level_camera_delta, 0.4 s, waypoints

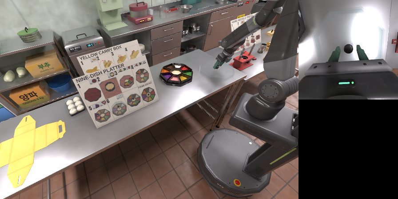R 482 614 909, -15 96 25, 87 0 49, 52. Base. Camera 670, -5 72 69, 100 7 0

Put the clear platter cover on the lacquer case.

R499508501500500500500 B500500500
